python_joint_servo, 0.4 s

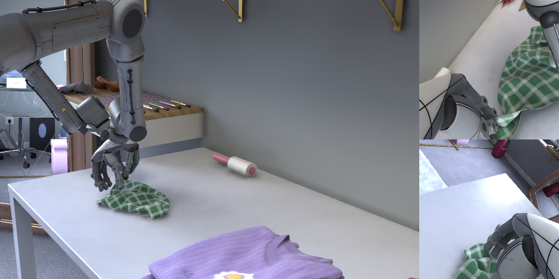R joints 111 2 -142 84 30 19 66, 553 163 59, 9 -19 -98, -33 92 -22, 48, tips 13 19 134, 25 83 135, 6 83 135, -11 84 132. L joints 74 68 -117 95 16 1 68, 668 298 39, 2 -2 -100, -69 73 -3, 0, tips 18 -47 134, 27 -55 136, 5 -48 134, -11 -51 131. Torso joints 712. Base. Camera -36 -1208 588, 55 80 -26, 82 -57 0
right.servo_j([1.945, 0.034, -2.484, 1.462, 0.527, 0.333, 1.147])
right.gripper.move(0.048)
right.move_thumb(0.013, 0.019, 0.134)
right.move_index(0.025, 0.083, 0.135)
right.move_middle(0.006, 0.083, 0.135)
right.move_ring(-0.011, 0.084, 0.132)
left.servo_j([1.286, 1.180, -2.043, 1.666, 0.283, 0.024, 1.188])
left.gripper.move(0.000)
left.move_thumb(0.018, -0.047, 0.134)
left.move_index(0.027, -0.055, 0.136)
left.move_middle(0.005, -0.048, 0.134)
left.move_ring(-0.011, -0.051, 0.131)
torso.move(0.712)
base.move(0.000, 0.000, 0.000)

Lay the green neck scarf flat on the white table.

right.servo_j([1.897, -0.024, -2.496, 1.302, 0.269, 0.465, 1.292])
left.servo_j([1.290, 1.182, -2.046, 1.668, 0.284, 0.024, 1.189])
left.move_thumb(0.023, -0.085, 0.111)
left.move_index(0.018, -0.028, 0.122)
left.move_middle(0.005, -0.039, 0.128)
torso.move(0.711)
